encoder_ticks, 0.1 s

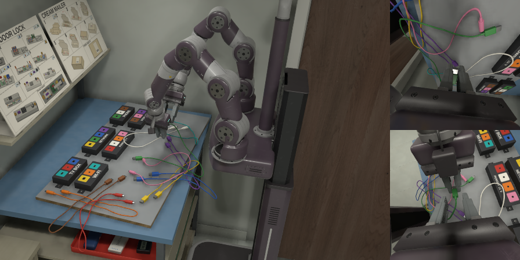R joints -3 3 30 123 73 39 38, 354 -43 179, 12 61 -79, 98 -18 1, 36. L joints -17 17 24 112 45 33 -122, 363 9 131, -7 -37 -93, 98 -17 0, 15. Torso joints 752. Base. Camera -19 1512 1074, 14 -85 -51, -98 -19 6
2020,2087,2384,3448,2876,2490,2480,36,1856,2247,2318,3319,2556,2418,656,15,752,0,0,2048

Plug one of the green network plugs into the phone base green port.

2011,2101,2400,3435,2896,2479,2462,27,1857,2248,2319,3318,2556,2418,655,5,752,0,0,2048
